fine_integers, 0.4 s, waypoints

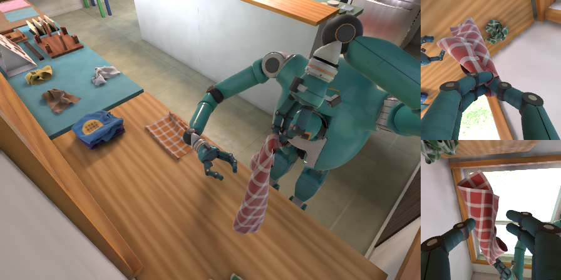R 463 -89 999, 12 99 5, -99 12 -1, 48, tips 0 -33 146, 12 32 147, -12 32 147. L 477 81 1335, 53 0 -85, 56 75 35, 0, tips 0 5 141, 12 -6 144, -12 -9 146. Base. Camera 868 252 1761, -46 -49 -74, -72 69 0
46303,-8901,99915,-10917,12165,11400,4763,0,-3273,14554,1152,3187,14686,-1151,3214,14669,47693,8137,133542,9260,24421,2614,0,0,467,14140,1151,-643,14409,-1151,-885,14554,0,0,0

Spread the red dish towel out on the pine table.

46861,-7486,99741,-8980,10351,12083,4571,0,-3202,14553,1151,3114,14685,-1152,3107,14639,47704,8111,134586,7658,24687,2213,0,0,-1456,12914,1152,939,13539,-1152,1002,13562,0,-5,0
